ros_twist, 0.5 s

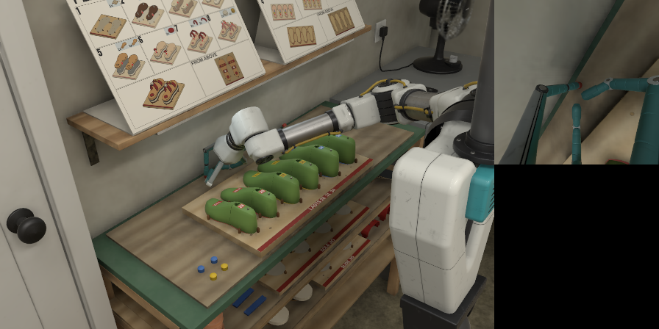R 772 -167 22, 65 0 -76, -76 -1 -65, 8, tips 0 0 200, 14 8 146, -14 8 146. Base. Camera -148 606 785, 59 -61 -53, -74 -67 -5

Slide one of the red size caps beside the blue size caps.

twist: {linear: {x: -0.001, y: 0.157, z: 0.000}, angular: {x: 0.00, y: 0.00, z: 0.00}}
gripper: {position: 0.011}
thumb: {thumb_x: 0.000, thumb_y: 0.000, thumb_z: 0.000}
index: {index_x: 0.000, index_y: 0.000, index_z: 0.000}
middle: {middle_x: 0.000, middle_y: 0.000, middle_z: 0.000}
cmd_vel: {linear: {x: 0.000, y: 0.000}, angular: {z: 0.000}}
